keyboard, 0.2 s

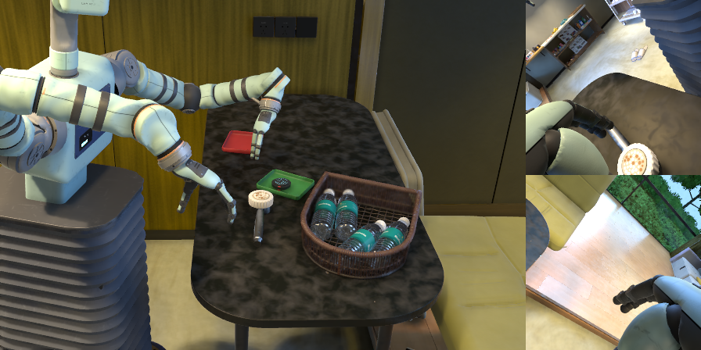R -90 669 1080, 0 100 -1, 97 0 -23, 81, tips 13 -10 103, 18 89 104, 3 90 105. L 7 872 1768, -10 100 0, 19 1 98, 81, tips 13 10 103, 18 -89 104, 3 -90 105. Base. Camera 1041, 1 48 88, 100 -3 0

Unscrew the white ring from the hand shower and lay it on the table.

L> d9 f4 s41 k1 e13 l3
